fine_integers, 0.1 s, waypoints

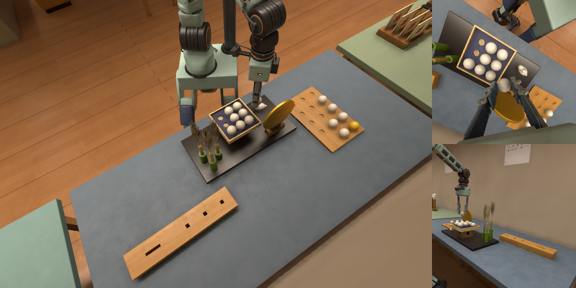R 294 226 187, -1 0 -100, -98 20 1, 35. Base. Camera 793 139 772, -47 -8 -88, -2 100 -8
29358,22603,18701,19867,-24324,-109,3462,0,0,0

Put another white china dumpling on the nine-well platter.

33233,13657,17425,19937,-24194,51,3076,-12,18,0
